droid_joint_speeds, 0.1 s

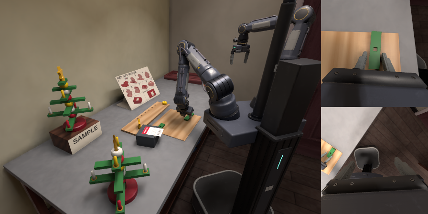R joints -10 11 9 98 -21 79 24, 407 -180 376, 0 0 -100, 0 -100 0, 110. L joints 2 61 -45 132 111 58 -8, 333 236 30, 37 -44 -82, -76 -65 0, 40. Torso joints 575. Base. Camera -653 719 656, 86 -24 -45, -28 -96 -1

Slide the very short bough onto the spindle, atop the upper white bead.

[0.00, 0.00, 0.00, 0.00, 0.00, 0.00, 0.00, 0.00, 0.02, 0.03, 0.02, -0.01, 0.02, 0.01, -0.02, 0.64, 0.000, 0.000, 0.000, 0.00]
